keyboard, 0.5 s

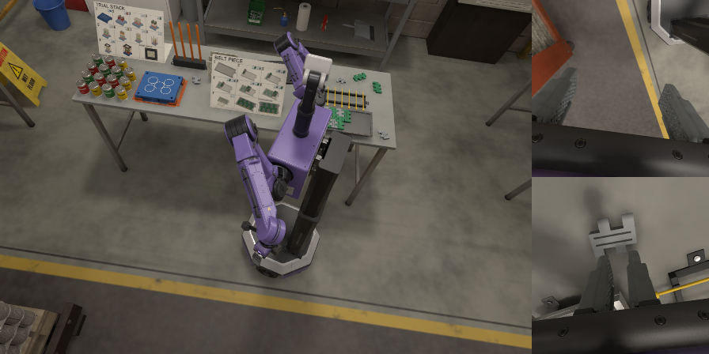R 386 1463 1399, 0 100 0, 35 0 94, 20. L 82 1169 375, 0 100 0, 64 0 77, 94. Base. Camera 1525, 6 86 50, 100 -7 0

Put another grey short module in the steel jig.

R> d5 f31 s2
